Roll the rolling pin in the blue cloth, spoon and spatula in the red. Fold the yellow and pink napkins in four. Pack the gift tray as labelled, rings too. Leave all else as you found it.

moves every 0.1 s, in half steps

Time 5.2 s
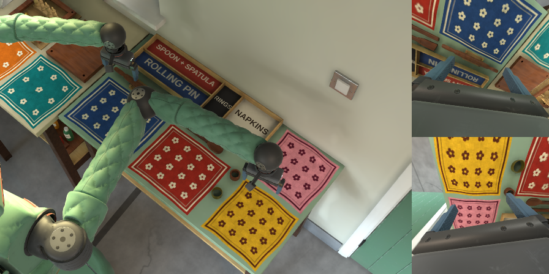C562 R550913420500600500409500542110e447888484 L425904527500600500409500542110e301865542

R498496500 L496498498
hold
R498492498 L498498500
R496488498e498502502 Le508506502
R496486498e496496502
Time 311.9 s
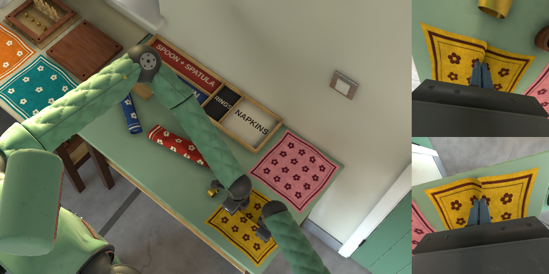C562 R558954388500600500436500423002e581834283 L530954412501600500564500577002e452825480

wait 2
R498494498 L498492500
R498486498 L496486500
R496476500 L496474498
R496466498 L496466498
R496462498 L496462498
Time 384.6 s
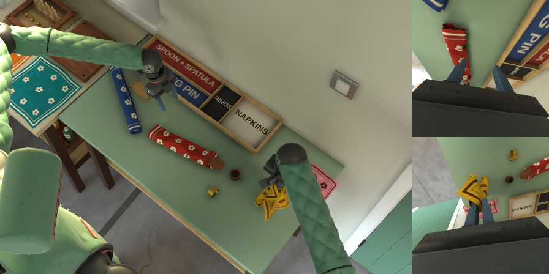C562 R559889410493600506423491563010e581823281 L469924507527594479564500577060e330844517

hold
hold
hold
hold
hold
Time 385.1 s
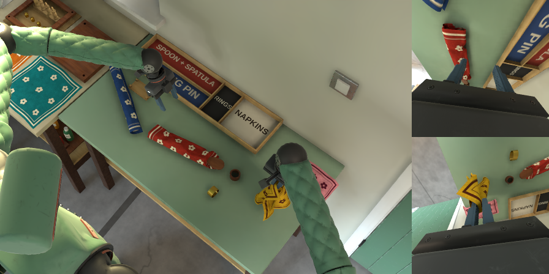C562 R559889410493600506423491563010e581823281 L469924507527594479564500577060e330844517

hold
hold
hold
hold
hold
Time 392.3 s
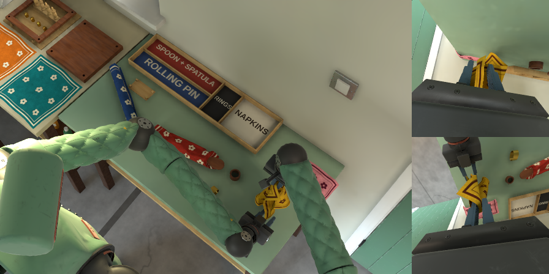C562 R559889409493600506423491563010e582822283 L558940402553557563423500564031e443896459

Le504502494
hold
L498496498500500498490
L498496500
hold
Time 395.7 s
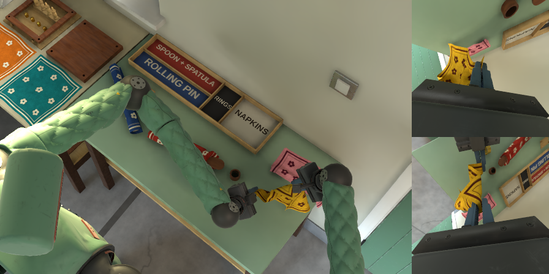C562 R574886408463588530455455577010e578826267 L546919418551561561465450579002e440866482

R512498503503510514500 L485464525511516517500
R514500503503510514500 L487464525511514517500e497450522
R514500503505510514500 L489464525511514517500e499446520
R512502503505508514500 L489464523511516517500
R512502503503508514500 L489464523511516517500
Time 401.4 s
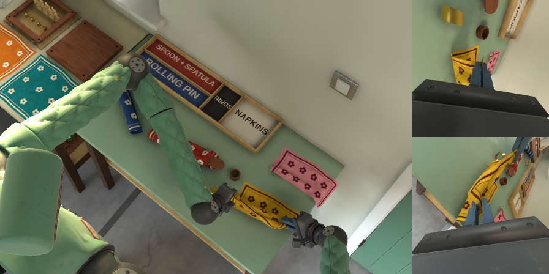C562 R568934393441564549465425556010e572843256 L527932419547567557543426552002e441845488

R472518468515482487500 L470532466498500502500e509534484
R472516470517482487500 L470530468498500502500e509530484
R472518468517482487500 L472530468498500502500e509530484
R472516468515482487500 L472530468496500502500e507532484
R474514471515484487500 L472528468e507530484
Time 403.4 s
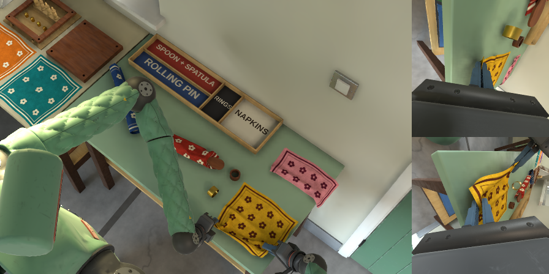C562 R554950376441564549445423534010e567844246 L512951400546570555545429554002e445864479

hold
hold
hold
R498496502
hold
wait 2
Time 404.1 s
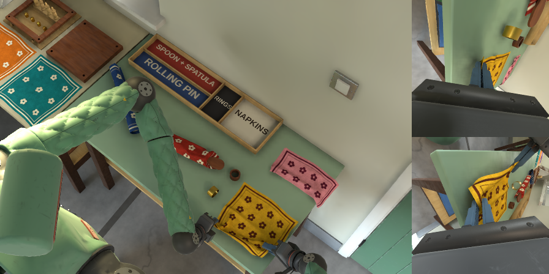C562 R554950377441564549445423534010e567844246 L512951400546570555545429554002e444864479

R496496496 L496496496
R492496494 L492496494
R489496489 L489498489
R485496485 L487498487
R485496483 L485498487
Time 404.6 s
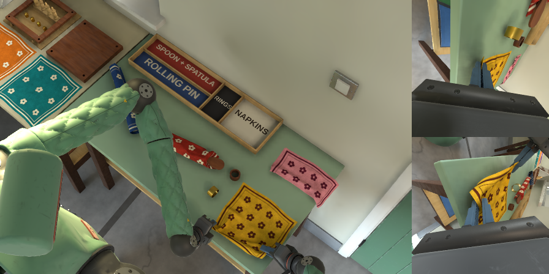C562 R552950374441564549445423534010e567843244 L510951398546570555545429554002e445865478

R487498483 L485498487
R489498485 L487498487
R491496489500500500508 L489496489500500500510
R494496494 L492496494500500500506
R498496496500500500510 L494496496500500500510
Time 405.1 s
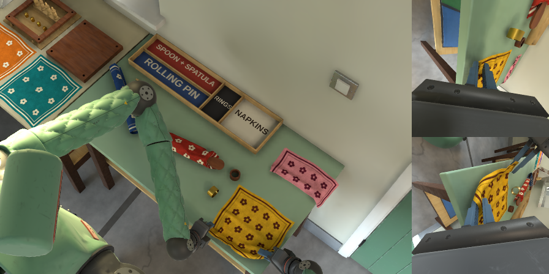C562 R551950371441564549446423534019e565841242 L507951395546570555545429554012e445867477

R500494498498500500505 L496494498
R500492498500500500504 L496494498500500500509
R498492498 L496492498
R500492496500500498510 L494492496
R507488490500498496500 L492488494498500502500
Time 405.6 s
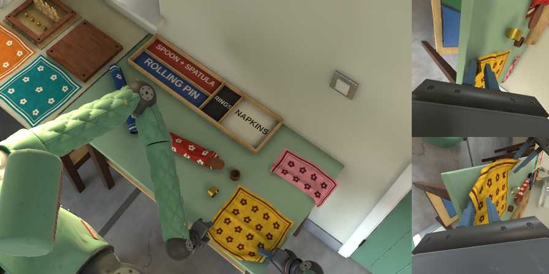C562 R551948370441564549445424534026e565841241 L506949394545571554545429555018e445866477

R513484485500496494500 L488484491496500504505e502492502
R517480481500496492500 L485482487494500504500
R519478479498494492504 L483480485494500504503
R517478483498494492500 L485478487494500506500
R515480489501494490500 L488478491494500506500
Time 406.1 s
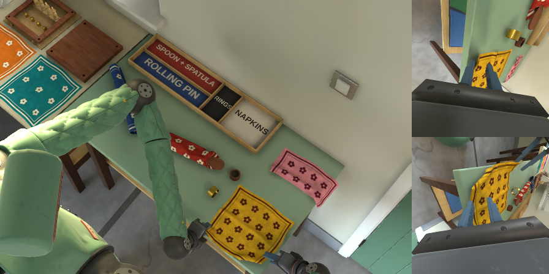C562 R557944365444569546438428531030e563837237 L503944391542576550548435559026e445865478

R508482494501490486500 L494480498492500506500
R500484500501486484500 L500484502492500508500
R498488502501490490500 L500490502
R498494500500496496500
hold
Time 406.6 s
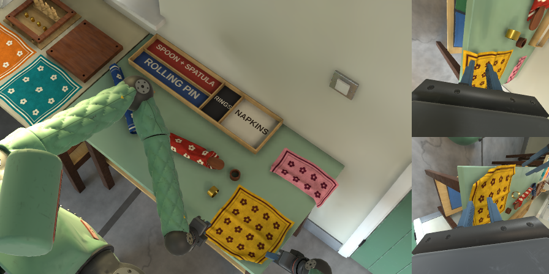C562 R558941365447573542430434526030e563835236 L503942391539579547551439561026e443864480

hold
hold
hold
R496498500
R494498500
hold
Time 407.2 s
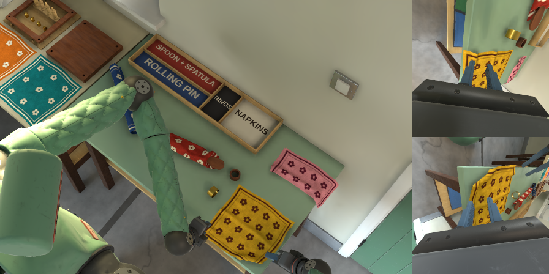C562 R557941365447573542430434526030e563835236 L503942391539579547551439561026e443864480

hold
hold
R500490502500492492503 L502490504496500504503
R500484504501484482500 L508484506490500507505
R500482506503480478500 L511482511487500509500
R500482508503478478500 L513482513489500509504e491484516
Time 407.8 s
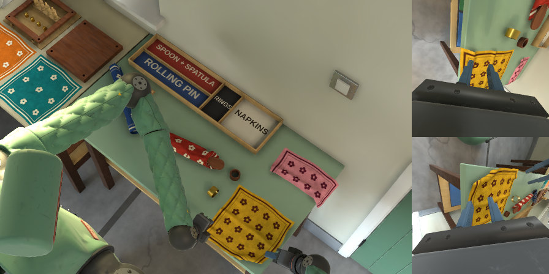C562 R558940366450578538421441517033e563834236 L505940393535584542553445565031e440863483

R501482510501476478500 L515482513489500509500
R501484510501476476503 L517484513487500509500
R501486510501478476500e511500517 L517486515487500509500
R499486510501478478500 L517486515489500509504
R499486512501476478500 L517488515489500509500
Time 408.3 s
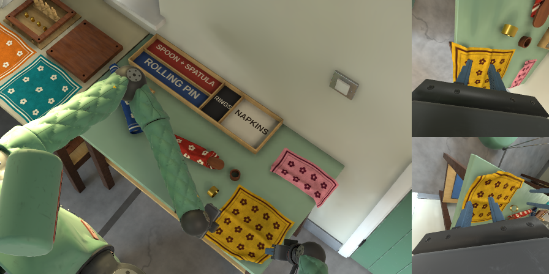C562 R559936369461587530409460497036e564834239 L510936397527591532558458570037e437860487

R499492510501476478500 L519488515490500507500
R501492510499478480500 L517492515490500507500
R501494510499478480503 L515494513488502507500
R499496512499476482500 L515496513489500509500
R497498514497474484500 L517498513490500507503
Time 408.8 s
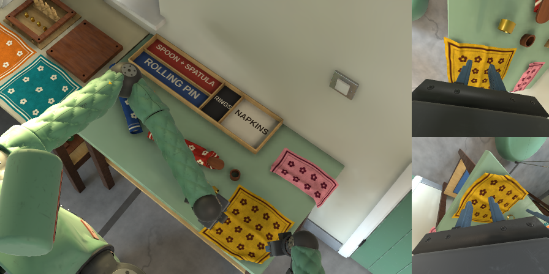C562 R559935372472593522406477476036e567835243 L516935401519596522561471574037e434859490

R497500516495472486500 L517502511490500507500
R495502520493472486500 L519504513492500508500e502502498
R495504522493472484500 L521504513492500508500e504500496
R495506522495472484500 L519504513490500507500
R493506522495472486500 L519506513490500507500
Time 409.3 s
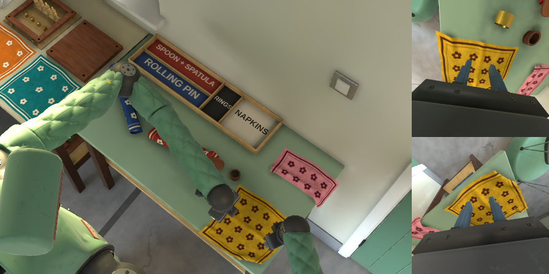C562 R559937377481598511413489452039e571839252 L522937404512598513563482576040e433860490

R493506522495472486500 L519506513490500507500
R495506520495474484500 L517506511490500507500
R493506520495474486503 L515506511492500508500
R493504516495474488500 L514506509492500508500
R493504514495476488500e514508539 L512502507492500506503
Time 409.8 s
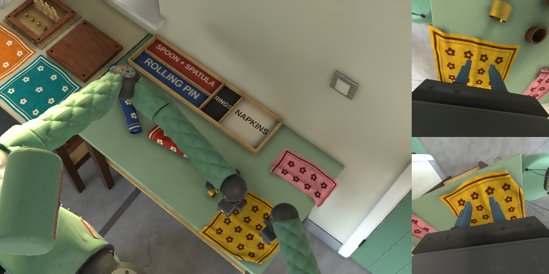C562 R558939383492600503427496432040e574843262 L527939408504600504564494577040e433862489

R494502508497480488500 L506500504494500506500
R496498506497482490500 L502500504494500506500
R496496502498490494500
L498498500
hold
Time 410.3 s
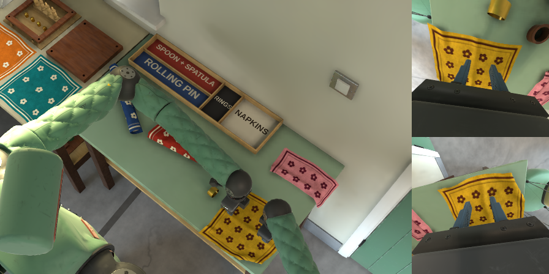C562 R557940384499600500436500423042e576844266 L528940409500600500564500577043e433864489

hold
hold
hold
R496504500 L496504498
R496512498 L494512496
R494522496 L492522494
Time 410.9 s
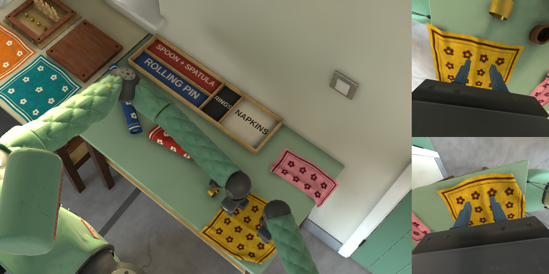C562 R557942384499600500436500423042e576844266 L528942408500600500564500577043e433865489

R490530495 L492530492
R490536495 L491536489e507518486
R492534496 L491534489e507518486
R492528496 L492528494
R494524498 L494524496
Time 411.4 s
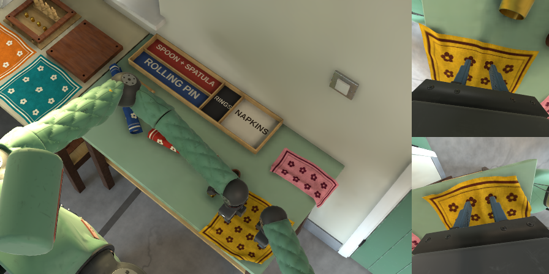C562 R555952383499600500436499423042e575848268 L526952406500600500564500577043e432869487

R496514500 L496514498
R496506500 L498508498
R498502498 L498502498
R498502498 L498500498
L498500500500500500497
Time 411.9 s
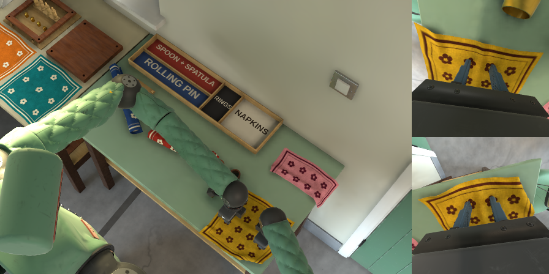C562 R555954383499600500436500423042e575849268 L526954405500600500564500577043e432871486

hold
hold
hold
hold
R498498500500500500490 L498500500500500498493
hold
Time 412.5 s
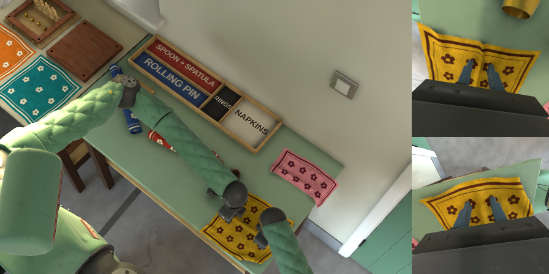C562 R556954383499600500436500423042e575849268 L526954406501600500564500577033e432871486

hold
hold
hold
hold
R496500500498500500493 L496500500500500500491
hold
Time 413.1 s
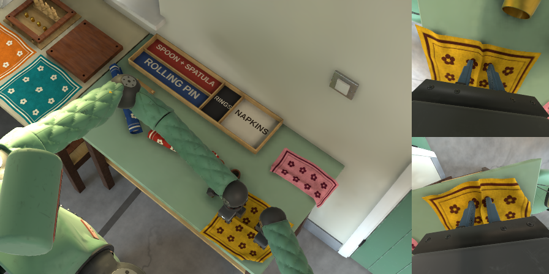C562 R555954383500600500436499423025e576849269 L526954405500600499564500577033e432871486

L498500500
hold
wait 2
R498500500500500500490 L498500500500500500492
R498500500500500500490
R496500498500500500490
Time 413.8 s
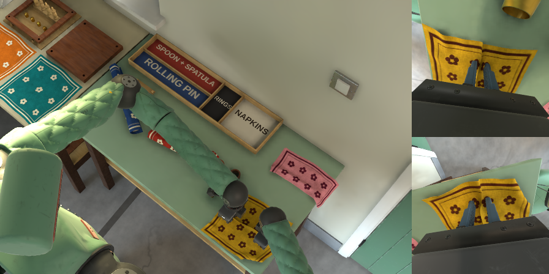C562 R556954383500600500436500423016e576849269 L526954405500600500564500577017e432871486

hold
hold
R498500500
R498500500500500500494 L498500500500500500492
hold
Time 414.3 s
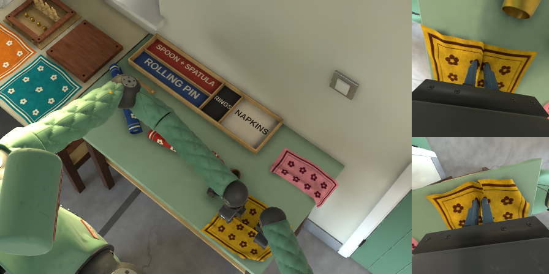C562 R556954383500600500436500423009e575849269 L526954405500600500564500577014e432871486

hold
hold
R496500498500500500495 L496500500500500498495
R496500498500500500495
hold
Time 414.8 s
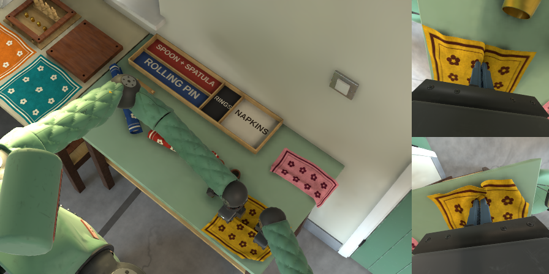C562 R555954383500600500436500423003e575849268 L526954405501600500564500577002e432871486

L498500500
hold
R498502500500500500490
hold
hold
hold
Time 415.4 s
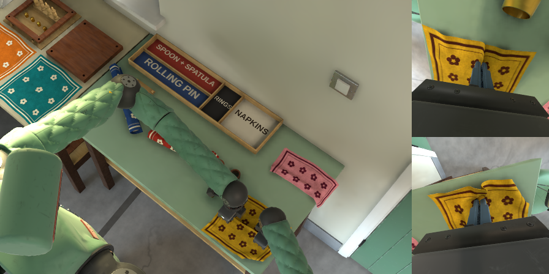C562 R555954383500600500436500423002e575849268 L526954405501600500564500577002e432871486

hold
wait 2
R498494498 L498494500
R498486498 L498486500
R498476500 L498474500
R496468500 L496466500
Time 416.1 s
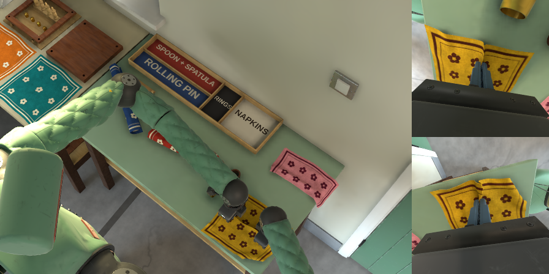C562 R556950383500600500436500423002e575848267 L527950405501600500564500577002e432870486

R496462500 L496462500
R496462500498500500500 L498462502500500502500
R498462500496500504500 L498464502498500504500
R500462502494500506500 L500462502494500506500
R500462504492500508500e509490521 L500462502492500508500e506488500
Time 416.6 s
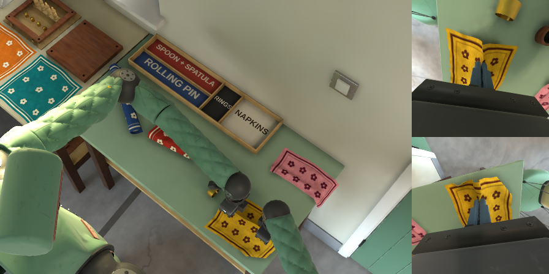C562 R556941383497600497436495423002e576845266 L527941406498600497564504577002e432866488

R500462504490500507500 L500462504489500509500e506488500
R500460504487500509500 L500462504489500509500
R500462504487500509500 L502462504489500509500
R502464504487500509500 L502464504487500509500
R504468504487500511500 L502468504487500509500
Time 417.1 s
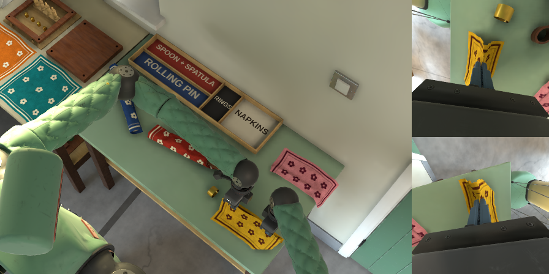C562 R557931384488598486437481425002e577842271 L528931407489598486563518576002e432863489

R504470508485500513500 L504470506485500511500
R505470510483500513500 L505470510483500515500
R507472512481500515500 L507472512481500517500
R509474513481500515500 L509474513481500515500
R509476515481500515500 L507478512481500515500
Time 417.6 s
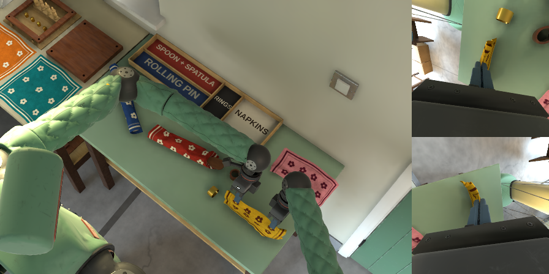C562 R559924387475592470441461429002e580843280 L530924410475592470559539571002e433864488

R507478512481500515500 L507480512481500515500
R506482508483500515500 L506482508483500513500
R504488506485500511500 L504486504487500511500e517506483
R500494504492498506500 L500494500492502506500e515502487
R498496500 L498496500
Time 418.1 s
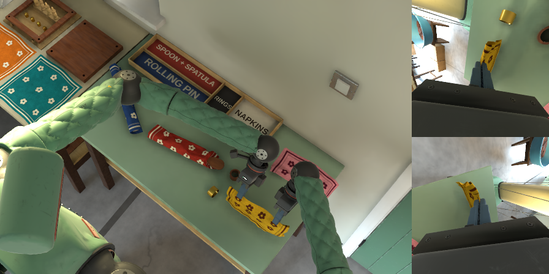C562 R561922389466585459446447435002e581844289 L532922412467585459555553565002e434866486

R496496498500500500500 L496496500500500500500
L496496500
hold
hold
hold
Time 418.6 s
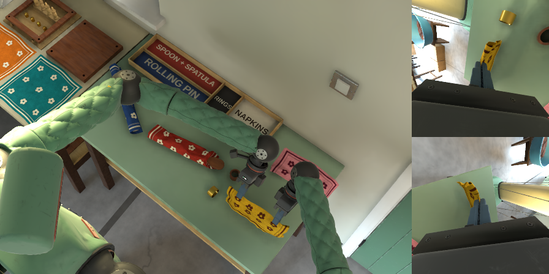C562 R561922389466585459446447435002e581844289 L532922412467585459555553565002e434866486

hold
hold
hold
hold
hold
hold
